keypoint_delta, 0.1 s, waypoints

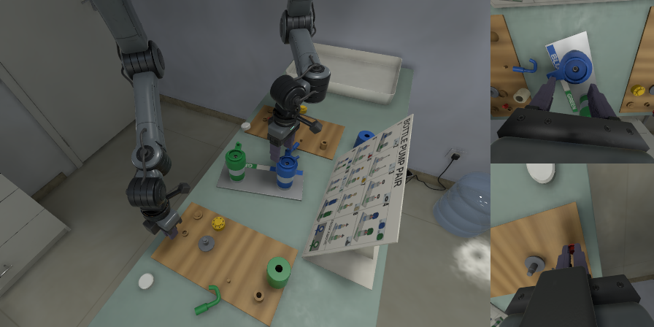R -246 676 323, 0 100 -1, -85 0 53, 10. L 92 565 534, 0 100 0, -65 0 -76, 62. Base. Camera 724, -3 76 65, 100 4 0

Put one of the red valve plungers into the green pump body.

R499500498492500508510500497 L499501498499500497503500505 B495467559
